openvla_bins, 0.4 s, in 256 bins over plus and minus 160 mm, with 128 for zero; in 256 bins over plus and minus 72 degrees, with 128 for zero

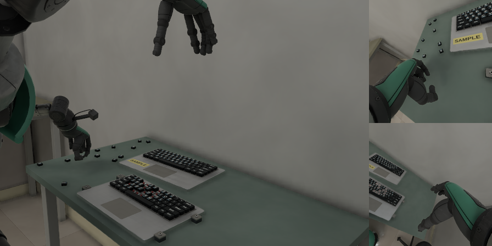R -10 -151 730, -3 96 27, 72 -16 67, 96, tips 15 -12 123, 21 106 124, 4 106 125, -13 107 122, -28 104 102. L -351 127 1237, 5 98 18, -11 18 -98, 17, tips 17 -25 106, 17 -69 107, 6 -43 74, -10 -40 66, -21 -39 60. Base. Camera 500, 2 -96 -26

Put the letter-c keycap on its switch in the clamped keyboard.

128 128 128 128 128 128 255 128 128 128 128 128 128 128 128 128 128 128 128 128 128 128 94 119 161 134 60 117 45 128 128 128 128 128 128 128 128 128 128 128 128 128 128 128 128 128 128
